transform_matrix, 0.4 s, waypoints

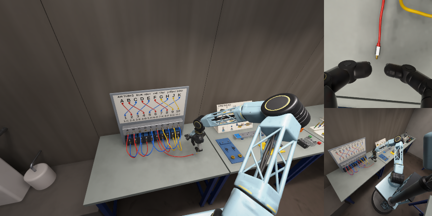R 658 -186 116, 0 0 -100, 99 13 0, 19, tips 0 -22 158, 30 124 157, 0 20 160, -30 125 157. Base. Head -9 36. Camera 27 190 1004, 80 -12 -58, -15 -99 0
matrix: -0.127 0.992 0.004 0.658 0.992 0.127 0.002 -0.186 0.002 0.004 -1.000 0.116; gripper: 0.019; thumb: 0.000 -0.022 0.158; index: 0.030 0.124 0.157; middle: 0.000 0.020 0.160; ring: -0.030 0.125 0.157
base: 0.000 0.000 0.000
head: -0.151 0.621

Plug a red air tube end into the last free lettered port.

matrix: -0.102 0.995 0.009 0.658 0.995 0.102 0.003 -0.160 0.002 0.010 -1.000 0.002; gripper: 0.018
head: -0.154 0.622
